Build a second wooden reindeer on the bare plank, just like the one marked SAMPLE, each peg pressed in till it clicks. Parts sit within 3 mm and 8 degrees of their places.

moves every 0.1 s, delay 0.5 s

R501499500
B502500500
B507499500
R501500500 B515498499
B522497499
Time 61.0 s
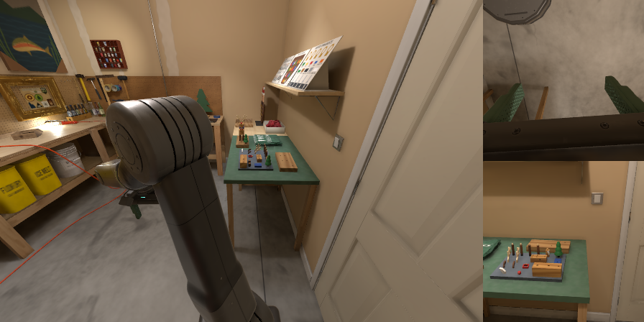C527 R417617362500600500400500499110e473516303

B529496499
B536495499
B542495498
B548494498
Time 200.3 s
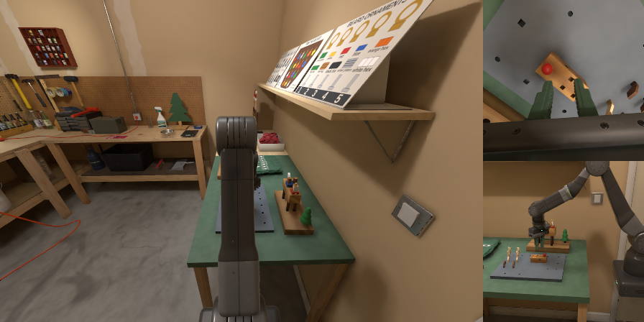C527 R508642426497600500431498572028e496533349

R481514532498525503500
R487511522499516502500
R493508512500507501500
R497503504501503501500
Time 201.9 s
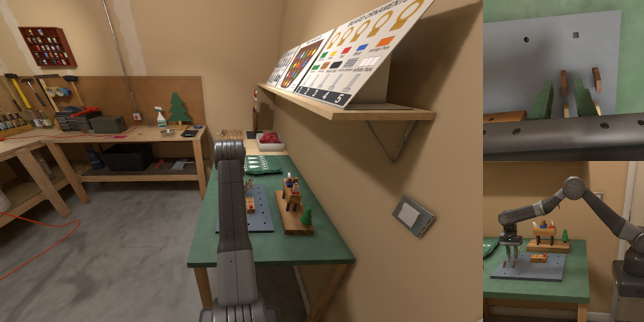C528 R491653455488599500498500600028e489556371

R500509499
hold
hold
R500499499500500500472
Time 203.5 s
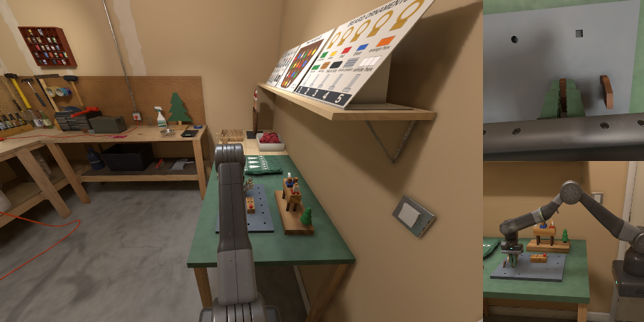C528 R491665455488599500498500600007e489561375

R530478474500499496500
R536483470500499496500
R536488469500499495500
R533492471500499495500
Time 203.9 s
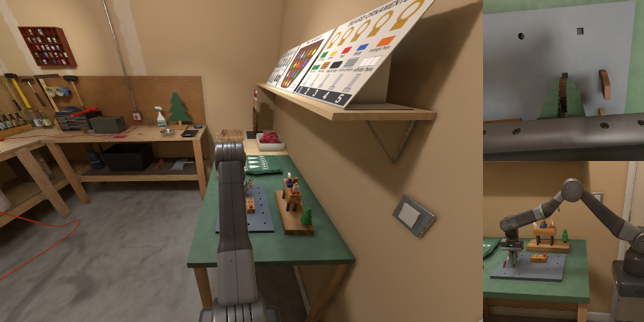C528 R492659454489599500498500600007e490558373

R528494476500499496500
R520498483
R511500490
R504501495499500499500
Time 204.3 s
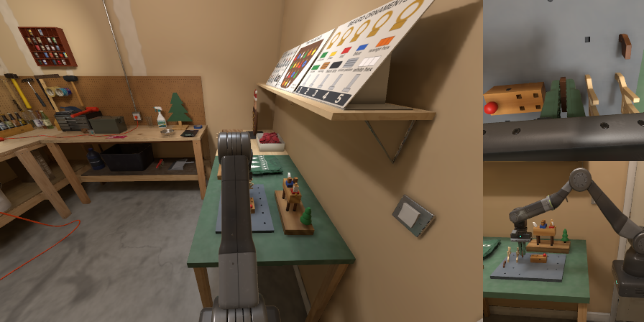C528 R505651443495600500496499600007e494547365

R501500498
hold
hold
R500502499501500500500
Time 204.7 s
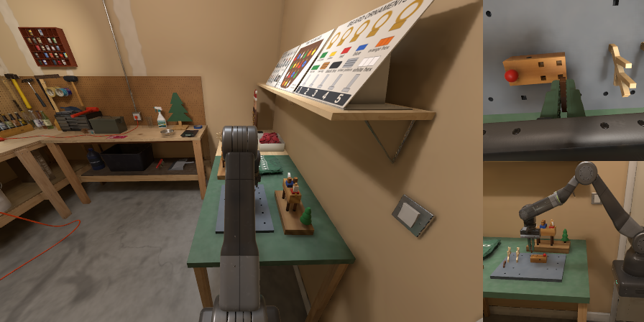C528 R516649434499600500495500600007e498540358

R500505499
R500508499
R500509499
R500508499
R500506499
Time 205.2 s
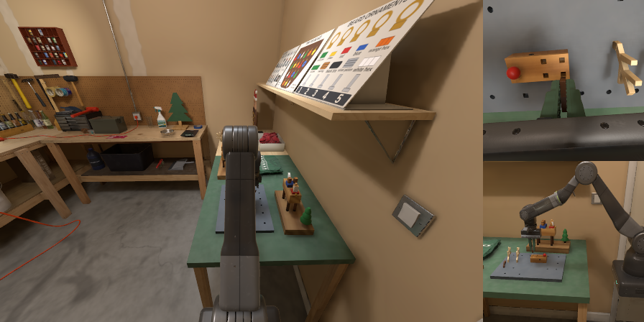C528 R516649433500600500495500600007e499540358

R500506499
R500506499
R500506499
R500506499
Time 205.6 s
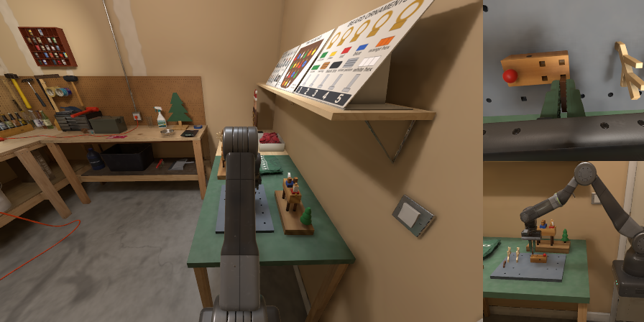C528 R516653433500600500495500600007e499541359

R500508499
R500510499
hold
R500509499500501500500
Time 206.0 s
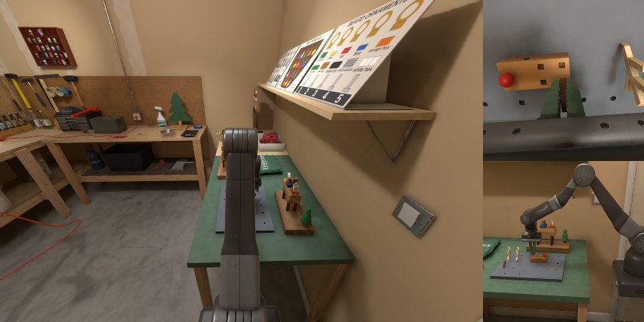C528 R516656433500600500495500600007e499543360

hold
hold
R500504499
R500500499500500500510
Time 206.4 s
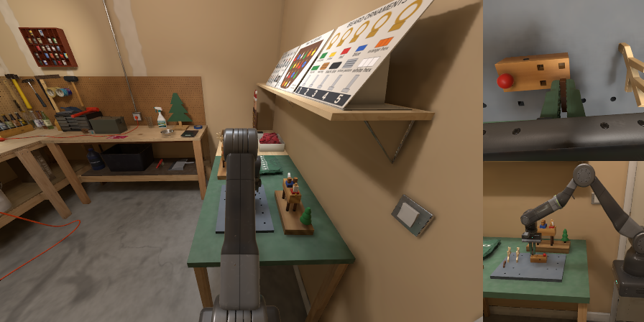C527 R517656434500600501495499600007e499543361

R500499499500500500509
hold
hold
hold
hold
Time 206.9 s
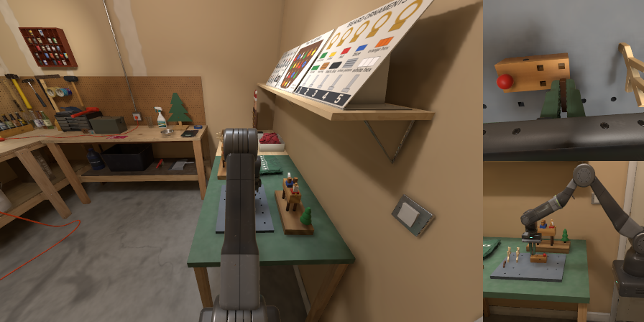C527 R517656434500600501496499600007e499543361

hold
hold
R500492499
R499484499
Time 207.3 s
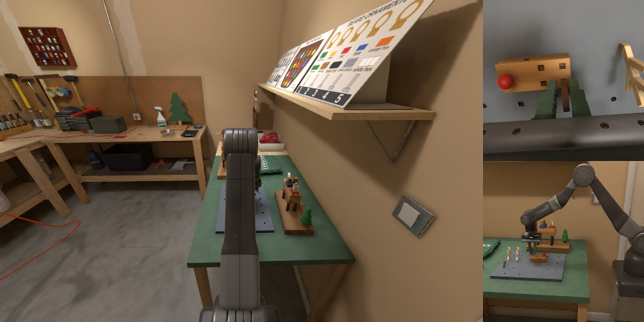C528 R516656434500600501496499600016e499543360

R498471501
R495462505500500501500
R487463516500500502500
R479471528500501503500
R473490536499501504500
R470507540499501504510
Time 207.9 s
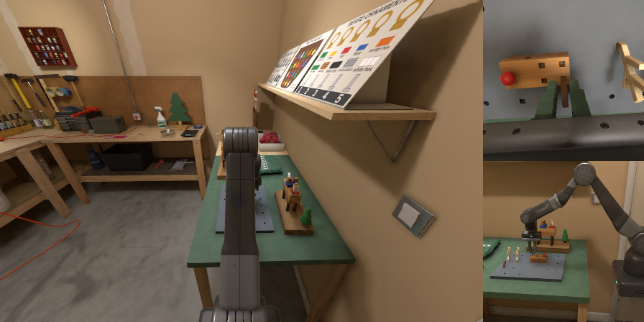C528 R516652433500600501496499600016e499540358

R470518541500501503500
R470522538500501504500
R473522534500500504500
R477521530500500503500
